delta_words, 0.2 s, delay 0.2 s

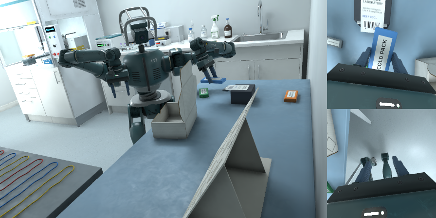R -280 388 1248, 0 100 -1, -99 0 -13, 60. L 214 411 1353, 31 93 -21, -57 1 -82, 58. Base. Camera 546, -6 37 93, 99 15 0

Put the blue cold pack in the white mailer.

R right 0 tipaway 0 L left 112 up 9 near 5 ccw 6 close 5 B500500500
